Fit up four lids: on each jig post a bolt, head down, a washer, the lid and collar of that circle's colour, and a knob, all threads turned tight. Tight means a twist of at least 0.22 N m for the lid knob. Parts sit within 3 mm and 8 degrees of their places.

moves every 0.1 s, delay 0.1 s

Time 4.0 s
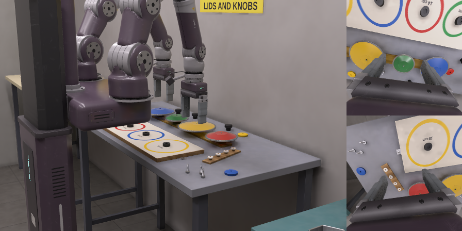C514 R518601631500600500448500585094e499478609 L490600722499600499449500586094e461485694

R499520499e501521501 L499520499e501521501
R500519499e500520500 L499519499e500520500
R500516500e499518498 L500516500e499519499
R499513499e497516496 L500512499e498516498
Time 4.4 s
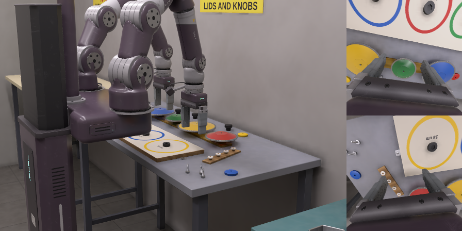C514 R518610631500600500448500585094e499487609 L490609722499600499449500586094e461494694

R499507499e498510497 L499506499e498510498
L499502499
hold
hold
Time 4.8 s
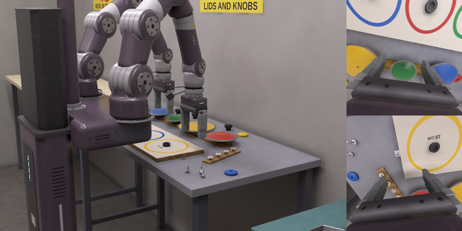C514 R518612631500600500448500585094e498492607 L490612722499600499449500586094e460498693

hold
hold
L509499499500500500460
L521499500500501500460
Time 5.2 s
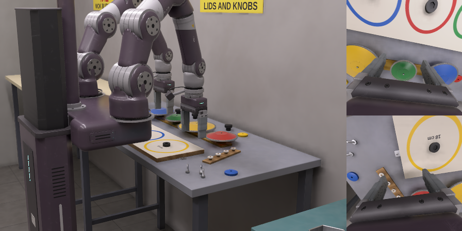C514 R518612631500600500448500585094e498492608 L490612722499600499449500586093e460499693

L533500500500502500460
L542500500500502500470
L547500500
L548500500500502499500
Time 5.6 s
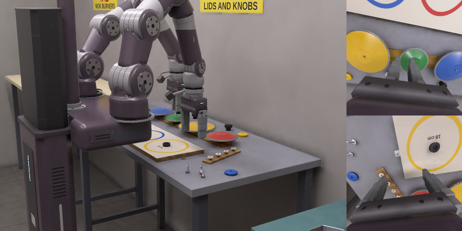C514 R518612631500600500448500585094e498492608 L506612722498600499451500587024e468503693

L549501501
L548503501501502499500
L543509500501502499500
L535513500
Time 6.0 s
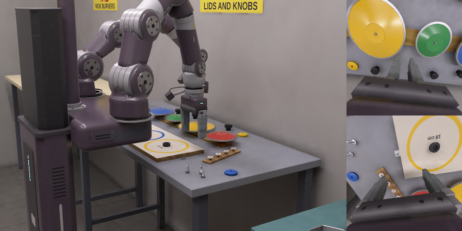C514 R518612631500600500448500585094e498492608 L528614723498600500454500589024e479514693

L521513500500501498500
L509510500
L502505500
L500502499
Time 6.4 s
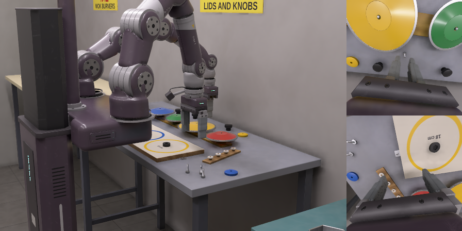C514 R518612631500600500448500585094e498492608 L536619723499600499455500589024e485524693

hold
L500500500
hold
hold
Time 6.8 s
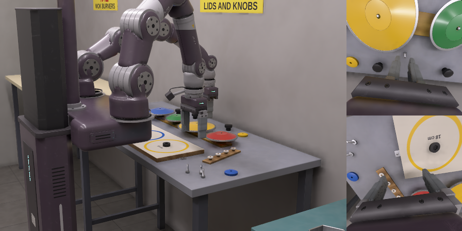C514 R518612631500600500448500585094e498492608 L536620723500600500455500589024e485525694

hold
hold
L499498499
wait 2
L499499499
hold
L499499499
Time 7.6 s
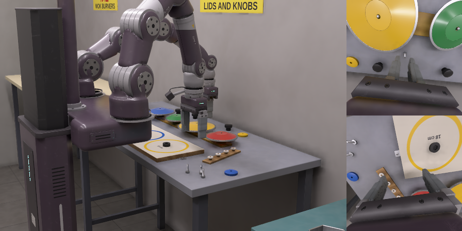C514 R518612631500600500448500585094e498492608 L536619723500600500455500589024e485524693

L499502500
L501509501
L501513501
L500513500
L500510499
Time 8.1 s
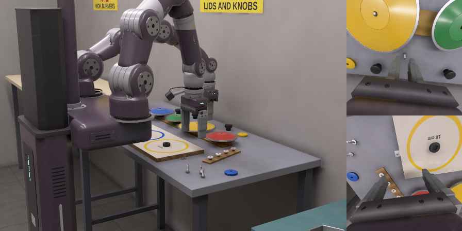C514 R518612631500600500448500585094e498492608 L536623723500600499455500589024e486527694

L500506499
hold
L499500499
L499499499500500500476
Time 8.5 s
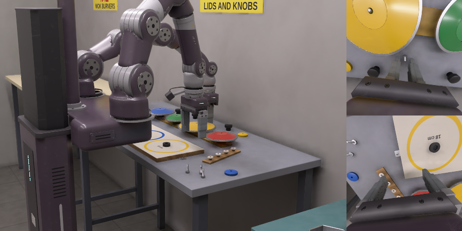C514 R518612631500600500448500585094e498492608 L536626723500600500455500589024e487529694

hold
L499499500
hold
hold
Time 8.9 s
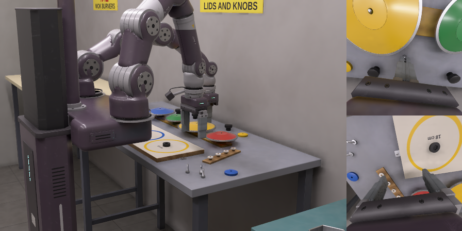C514 R518612631500600500448500585094e498492608 L536626723500600499455500589003e487529695

L499497499
R500499500500500500460 L499492499
R500499499500500500460 L500478499
R499500499500500500460 L500465499
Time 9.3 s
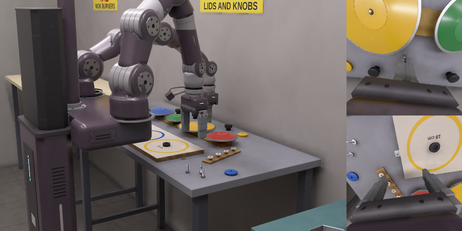C514 R518612631500600500448500585089e498492608 L536625723500600500455500589003e486528694

R499500499500500500466 L499463499
Re501501500 L499470499e497483498
L499483500
L499495499
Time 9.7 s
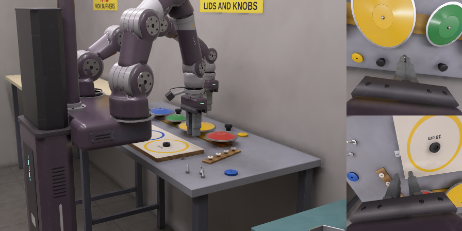C514 R518613631499600499448500585024e498492608 L536611723500600500455500589003e484519693

hold
hold
hold
hold
R499498499
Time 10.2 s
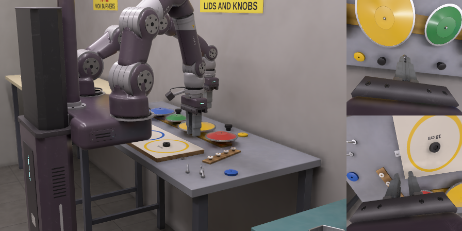C514 R518613631499600499448500585024e498492608 L536610723500600499455500589003e484518693

hold
hold
hold
B496501500
B486504500
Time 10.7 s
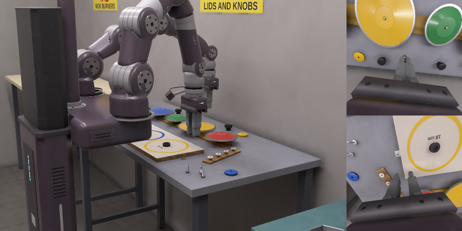C514 R518612631499600499448500585024e498492607 L536610723500600499455500589003e484519693

B472508500
B459511500
L495497499 B450514500
B446515499
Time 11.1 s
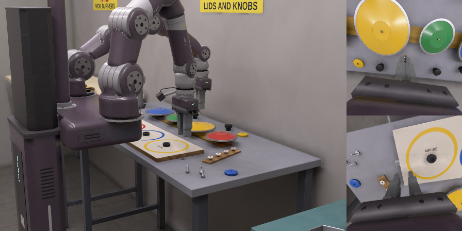C514 R507612628499600499448500585024e487492604 L526610720500600500455500589003e472518689

B448514499
B455512500
B466509500
B480506500
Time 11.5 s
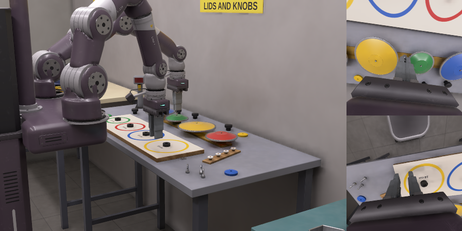C514 R484612621500600499448500586024e465492598 L502609714500600499455500589003e450519683

hold
R502501500
L502501500500500501500
hold
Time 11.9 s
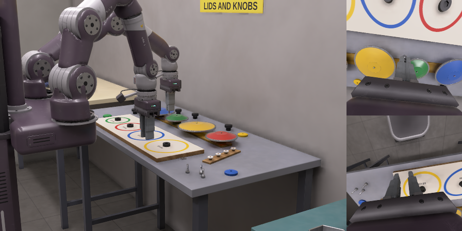C514 R479612620500600499448500586024e459492597 L497610713500600499455500589003e445519682

hold
hold
hold
hold
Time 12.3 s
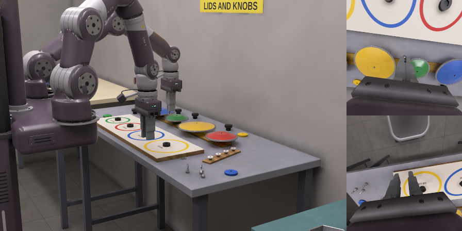C514 R479612620500600499448500586024e459492597 L497610713499600500455500589003e445519682

R507499492500502500500 L497499500
R515499484500505500500 L493499501
R523500476500508500500 L489498502
R531500469500511499500 L487499503
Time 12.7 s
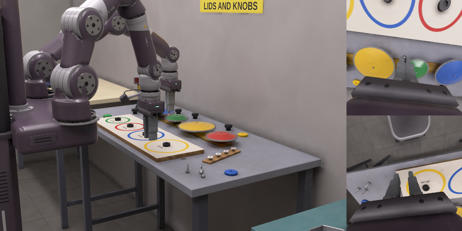C514 R482612617499600500451500587024e461492595 L496610713500600500455500589003e445518682

R535500465500512499500 L486499504
R536500464500512499500 L485499504
R536501464499512499500 L485499504
R536503464499512499500 L485499504
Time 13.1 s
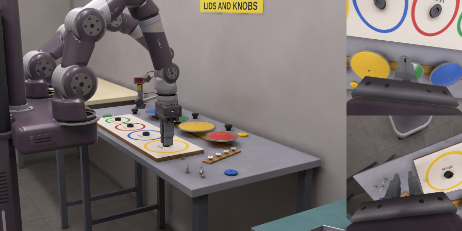C514 R497613603499600501467499594024e470493587 L490610715500600500455500589003e442514683

R532509467499511499500 L486499504
R527514473499509499500 L489499502
R516514483499505499500 L493499501
R507512492499502499500
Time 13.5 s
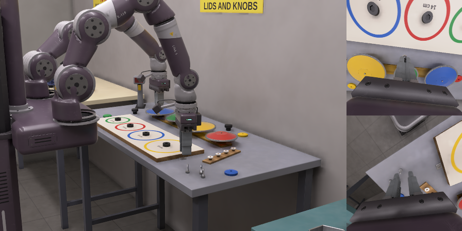C514 R511617590499600500483500599024e480497579 L485610716500600500455500589003e439512684

R501507498
R500502500500501499500 L499499500
hold
R500500499
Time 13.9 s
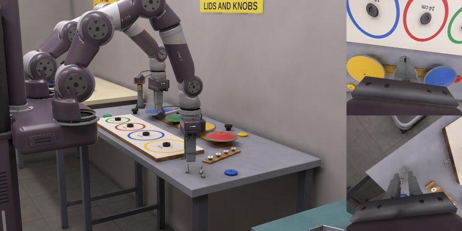C514 R513620588500600500485500599024e483500579 L484610717499600499455500589003e438512685

hold
L499499500
R499499500
hold
hold
R499499500
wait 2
R499505500500499500500
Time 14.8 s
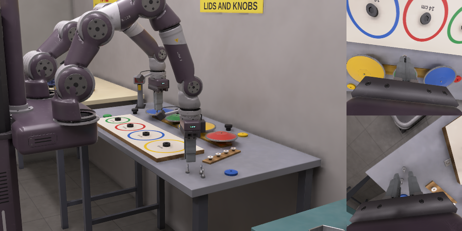C514 R513620588500600500485500599024e483500579 L484610717499600499455500589003e438512685

R499511501
R499513500
R499511500
R499507500
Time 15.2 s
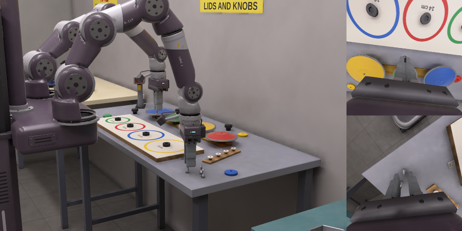C514 R513625588500600500485500599024e485503580 L484610717499600499455500589003e438512685

R499503500
hold
hold
R500499499500500500476
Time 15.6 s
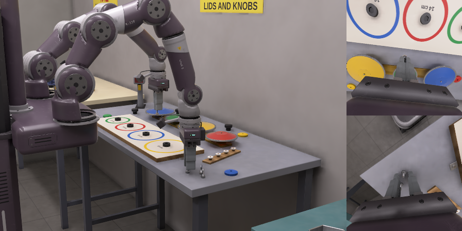C514 R513627588500600500485500599024e486505580 L484610717499600499455500589003e438511685

hold
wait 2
R499499500
R499497500
R499493500
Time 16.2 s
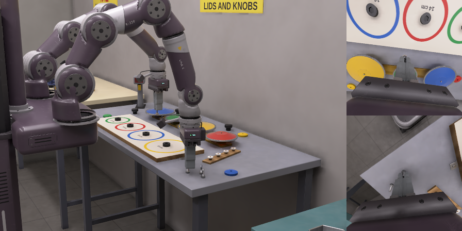C514 R513627588500600500485500599003e486505580 L484610717499600499455500589003e438511685

R498481502 L498499500
R496469507500499500500 L495499501
R490465519 L489499505500501500500
R486468532500499500500 L484499509500502500500
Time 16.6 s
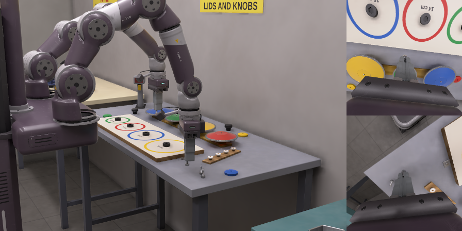C514 R513619590500600500484500599003e481499580 L483610717499600499455500589003e438511685

R482480541500498500500 L481499511500502500500
R480491546 L478499512500502500500
R480497549501498501500 L477499512500502500500
R479499550501498501500 L476499512501502500500
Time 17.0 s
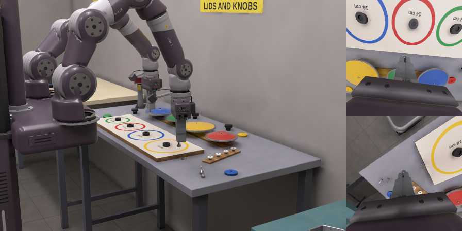C514 R506610606501600499482501598003e472494587 L476610722500600499458501591003e434509687

R479499548501498501500 L477499512501502500500
R479499549501498500500 L477499512500502501500
R480500549501498500500 L477499512500502501500
R479500549501498501500 L477499512500502500500
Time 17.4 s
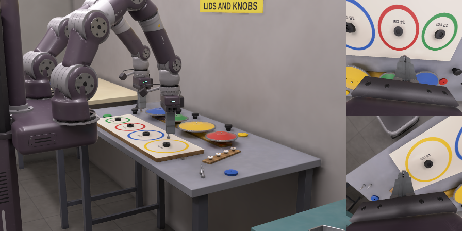C514 R497609628501600499479502598003e467496599 L465610727500600499461500592003e428507690

R479500548502498501500 L477498512500502500500
R479500548502498500500 L476499512500502500500
R479500548501498500500 L477499512501503500500
R480500549501498500500 L477499512501503501500
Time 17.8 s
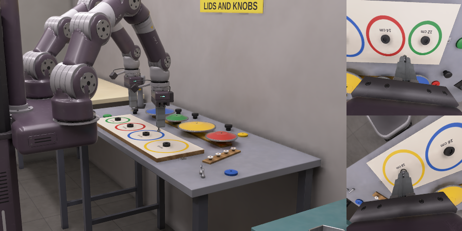C514 R488610649501600499476501597003e462500610 L455610733500600499464501593003e423505694

R480501548501498500500 L477500511500502501500
R480503547501498501500 L478502511500502500500
R482510544 L479508510500502500500
R485517537501499500500 L482515509
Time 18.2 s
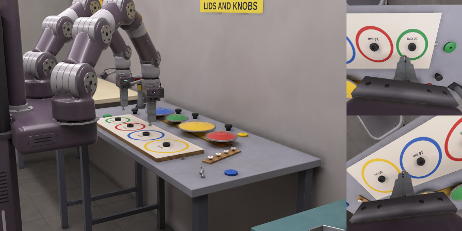C514 R479610671500600499473501596003e457508622 L445611739500600499467501595003e417505697

R490518523 L489516505501501501500
R495515510501499500500 L496512501
R498509502 L499507498
R500504499 L500503499
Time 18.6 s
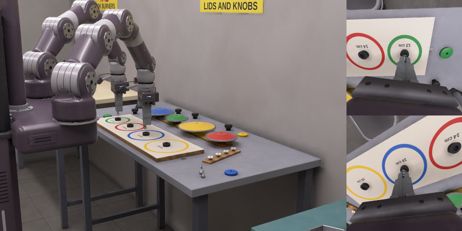C514 R474617682500600499472501596003e456517630 L440617742499600500469500595003e416508701

hold
R499500499 L499499499
R499500499
hold
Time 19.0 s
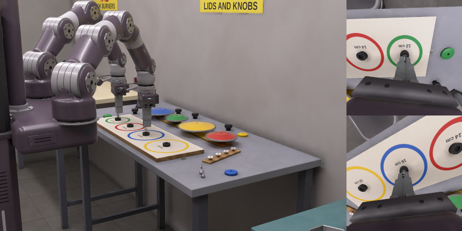C514 R474619682500600500472500596003e456518630 L440618742499600500469500595003e416509701

hold
hold
R500499498
R501499498
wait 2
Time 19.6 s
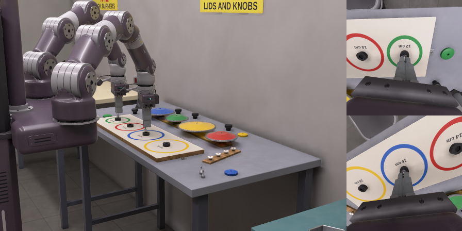C514 R474619682500600500472501596003e456518630 L440618741499600500469500595003e416509701

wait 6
R500500499 L500499499500500499500
R500502499 L500501499
R500503499 L499503499
R500503499 L499503499
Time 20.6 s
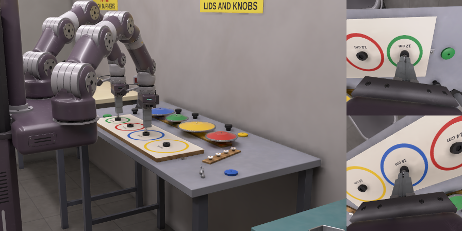C514 R475620682500600499472501596003e456519630 L440619741500600500469500595003e416509701

R500503499 L500503499
R500503499 L500503499
R500503498 L500502499
R499502498500501500500
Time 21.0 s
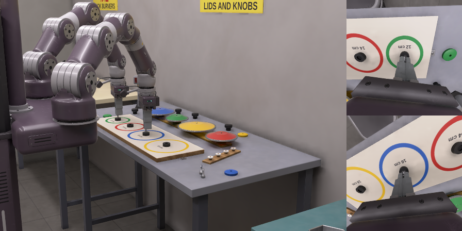C514 R475621682500600500472500596003e456520631 L440621742500600500469500595003e417511702

R499500498
hold
hold
R499500498500500500516 L500500499500500500516
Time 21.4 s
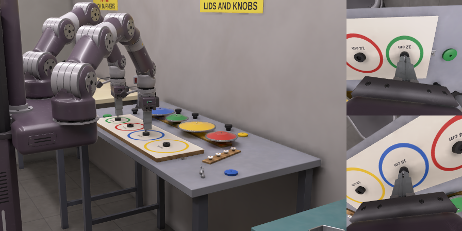C514 R475622682501600500473500596003e456520631 L440621742500600500469500595003e417511702

hold
hold
hold
R500496499 L499495499
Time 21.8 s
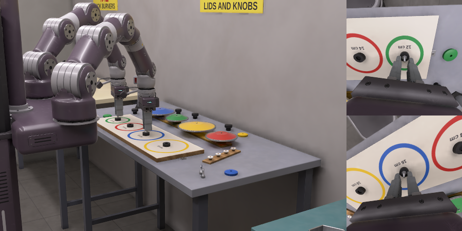C514 R475622682501600500473500596019e456520631 L440621742500600499469501595019e417511702

R500490499 L499489499
R500483499 L500484498500500500515
R500478499 L500480498
R500480499 L500482499
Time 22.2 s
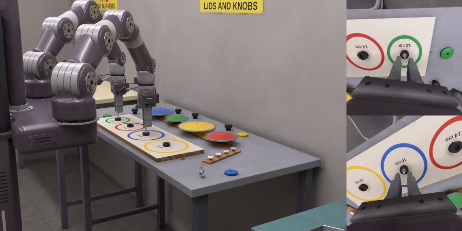C514 R475617682501600500473500596019e456518630 L440616742500600500469500595033e416508701

R499489498 L499491499
hold
L500499499
hold
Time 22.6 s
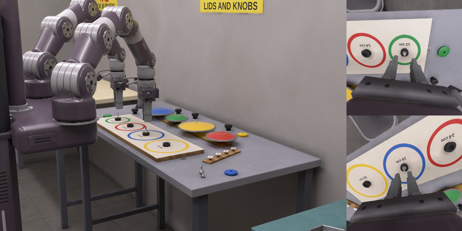C514 R475613682501600500473500596019e455515628 L440613742500600499469501595034e415506699

R500499499
hold
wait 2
B500494500
B499484500
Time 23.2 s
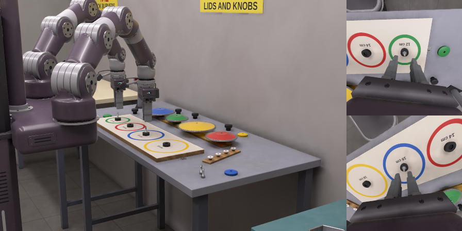C514 R475613682501600500473500596019e455515628 L440613742500600499469501595034e415506699

B498471500
B497460500
B496451500
B495444500
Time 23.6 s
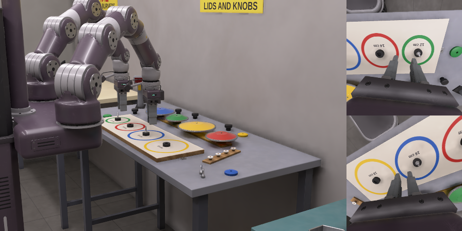C514 R481613669501600500473500596019e461514618 L446613729500600499469501595034e420506689

B495440501
B495438501
B495438500
B496442500
